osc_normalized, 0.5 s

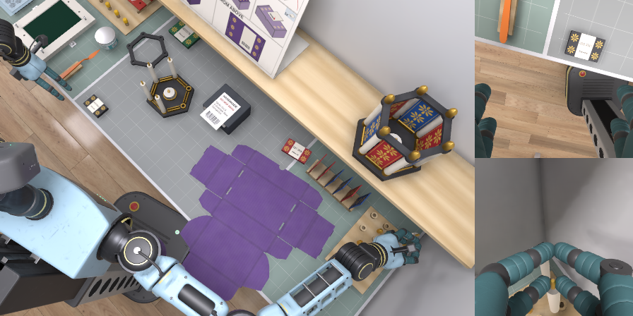R 428 -808 179, 59 -63 -50, -73 -68 0, 0, tips 19 -6 130, 19 7 130, -19 8 131, -19 -10 131. L 326 321 190, 0 0 -100, 0 -100 0, 112, tips 19 66 131, 19 -66 131, -19 -66 131, -19 66 131. Base. Camera 162 -431 1154, 24 14 -96, 50 -87 0

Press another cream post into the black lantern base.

[0.073, 0.709, 0.111, -0.007, 0.003, 0.155, 1.00, 0.000, 0.000, 0.000, 0.000, 0.000, 0.000, 0.000, 0.000, 0.000, 0.000, 0.000, 0.000, -0.001, 0.002, 0.000, 0.000, 0.000, 0.000, -1.00, 0.000, 0.000, 0.000, 0.000, 0.000, 0.000, 0.000, 0.000, 0.000, 0.000, 0.000, 0.000, 0.000, 0.000, 0.000]
